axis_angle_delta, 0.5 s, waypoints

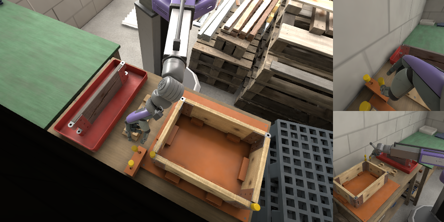R 510 -676 154, 43 -42 -80, -80 -59 -11, 15, tips 16 24 122, 15 71 123, 6 36 87, -9 32 78, -18 33 71. Base. Camera 716 -732 745, -33 33 -88, 65 76 3

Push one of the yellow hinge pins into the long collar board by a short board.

position: 1.2 -2.0 -3.1; rotation: 0.17 -0.04 -0.98 1.6; thumb: 0.0 0.1 0.0; index: 0.0 0.0 0.0; middle: 0.0 0.0 0.0; ring: 0.0 0.0 0.0; little: 0.1 0.0 0.1
base: 0.0 0.0 0.0
